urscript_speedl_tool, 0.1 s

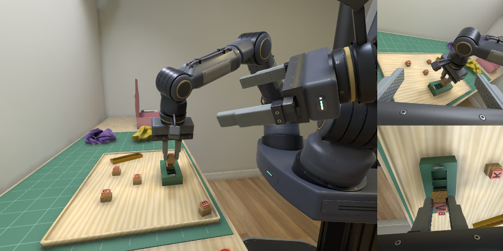R -52 202 526, -8 94 34, -98 0 -21, 23. L 80 17 297, -78 23 58, 45 -44 78, 110. Camera 285, 0 21 98, 100 0 0

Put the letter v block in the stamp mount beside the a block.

speedl(in_tool([-0.004, -0.002, 0.005, 0.00, 0.00, 0.00]), a=5) # right
rq_move(223) # right
speedl(in_tool([0.000, 0.000, 0.000, 0.00, 0.00, 0.00]), a=5) # left
rq_move(0) # left
